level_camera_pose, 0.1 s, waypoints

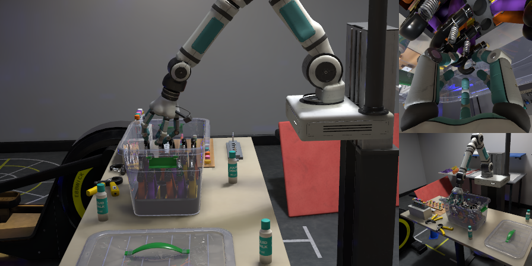R -169 529 1939, -37 93 8, -93 -37 -4, 52, tips 0 -35 146, 32 -11 146, 20 27 147, -20 27 146, -33 -10 147. Base. Camera 718, -1 26 97, 100 3 0
R458632735463593508407463496052t500500500i500500500m500500500r500500500l500500500 B500500500

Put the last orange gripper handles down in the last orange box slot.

Ri501500501m500501501l501500500 B500499500
